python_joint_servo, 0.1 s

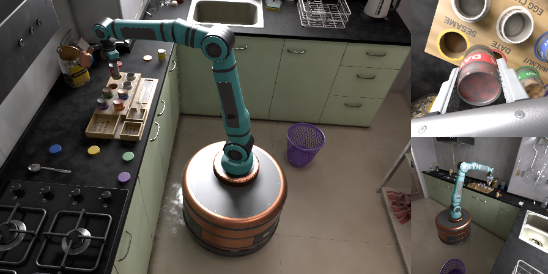R joints -79 9 91 -1 80 -55, 200 678 943, 1 0 -100, -73 -69 -1, 45. Base. Camera -1121 21 1953, 68 9 -73, 15 -99 2
arm.servo_j([-1.371, 0.162, 1.583, -0.009, 1.392, -0.955])
arm.gripper.move(0.045)
base.move(0.000, 0.000, 0.000)

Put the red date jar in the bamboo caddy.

arm.servo_j([-1.419, 0.173, 1.613, -0.009, 1.353, -0.874])
arm.gripper.move(0.044)
